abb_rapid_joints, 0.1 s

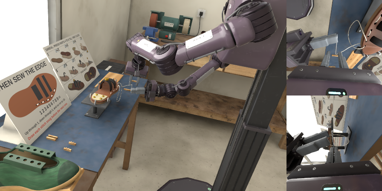R joints -6 26 -47 82 27 21 -70, 491 -80 90, 91 42 -3, 1 -9 -100, 1. L joints 54 3 -71 65 -63 -32 47, 503 -124 117, 14 -32 -94, 99 14 10, 26. Torso joints 861. Base. Camera 269 1064 646, 13 -89 -44, -97 -21 14
T_ROB_R: MoveAbsJ [-5.7,25.8,-46.8,81.8,26.9,21.4,-69.6], vmax, fine, tool0;
T_ROB_R: g_MoveTo 1.3;
T_ROB_L: MoveAbsJ [53.9,3.3,-71.0,65.1,-62.8,-32.4,47.2], vmax, fine, tool0;
T_ROB_L: g_MoveTo 25.6;
Set_torso [861.2];
Set_base [0.0,0.0,0.0];

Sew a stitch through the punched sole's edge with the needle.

T_ROB_R: MoveAbsJ [-5.7,25.8,-46.9,81.8,26.9,21.4,-69.7], vmax, fine, tool0;
T_ROB_R: g_MoveTo 0.3;
T_ROB_L: MoveAbsJ [53.2,2.9,-72.1,63.5,-60.2,-32.0,45.1], vmax, fine, tool0;
Set_base [0.1,0.0,0.0];
